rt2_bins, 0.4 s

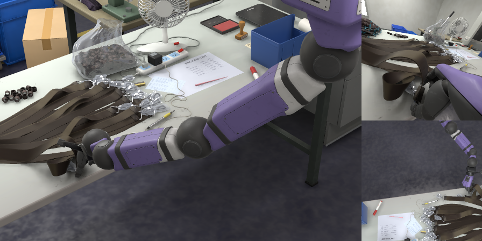R 636 254 18, 29 25 -93, 71 -71 3, 26, tips 15 15 122, 15 78 123, 7 34 79, -8 29 72, -18 31 65. Base. Camera -643 890 1139, 64 -51 -57, -63 -78 -1

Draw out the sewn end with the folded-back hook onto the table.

0 128 128 129 128 128 128 154 128 126 128 128 129 128 127 129 131 127 129 130 128 129 129 128 128 128
